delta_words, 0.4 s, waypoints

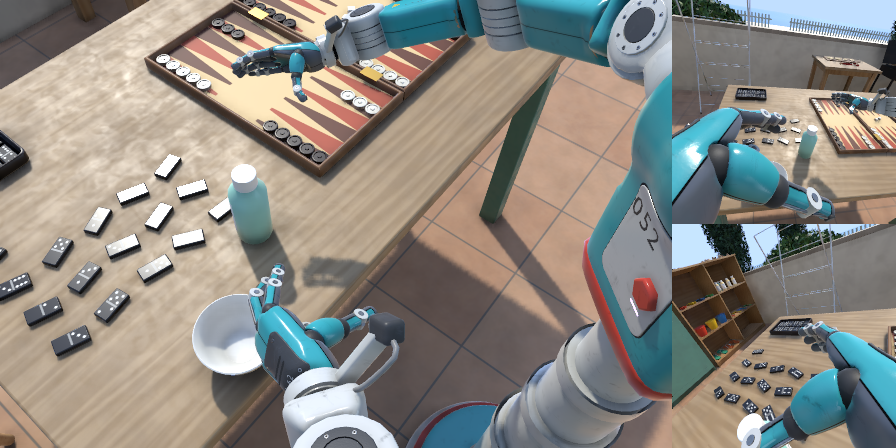R -96 535 599, -51 31 -80, -84 0 54, 63, tips 10 -25 70, 14 87 70, 3 88 70, -8 88 68, -21 83 54. L -12 393 209, 36 50 79, 91 0 -41, 63, tips 10 8 81, 16 -69 82, 4 -70 83, -7 -26 44, -14 -25 40. Camera 772, 0 82 58, 100 0 0

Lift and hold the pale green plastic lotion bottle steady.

R down 98t500500500i500500501l500500500 L down 98t500500500m499500500r500500500l500500500
